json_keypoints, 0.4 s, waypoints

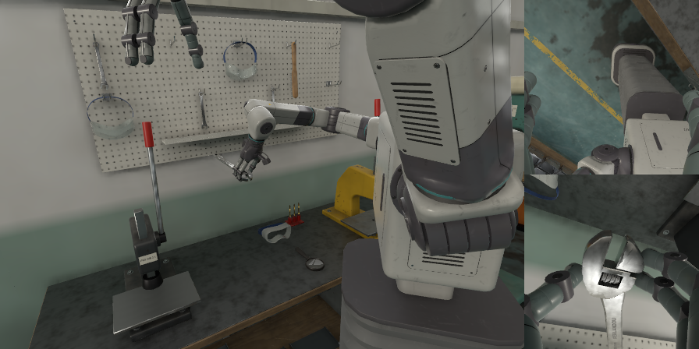R 527 -298 457, 42 -28 -86, 38 92 -11, 46, tips 0 -33 145, 12 33 146, -12 27 147. L 407 258 825, 0 0 -100, 0 -100 0, 126, tips 0 75 145, 12 -74 147, -12 -74 147. Camera 147 653 781, 30 -90 -31, -95 -30 -5
{"right": {"points": [476.1, -264.8, 560.6, 514.0, -328.6, 460.7, 539.2, -268.2, 453.4], "thumb": [0.0, -32.9, 144.6], "index": [11.5, 32.9, 145.8], "middle": [-11.5, 27.3, 146.6]}, "left": {"points": [406.8, 257.8, 944.7, 406.6, 184.8, 824.7, 406.5, 330.9, 824.7], "thumb": [0.0, 75.1, 145.4], "index": [11.5, -74.1, 146.5], "middle": [-11.5, -74.1, 146.5]}}

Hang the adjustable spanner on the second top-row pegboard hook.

{"right": {"points": [497.1, -279.8, 694.8, 553.6, -347.4, 609.4, 574.8, -301.3, 602.3], "thumb": [0.0, -3.1, 134.7], "index": [11.5, 7.3, 138.9], "middle": [-11.5, 1.3, 136.7]}, "left": {"points": [406.2, 257.6, 945.1, 406.1, 184.6, 825.1, 406.1, 330.7, 825.2]}}
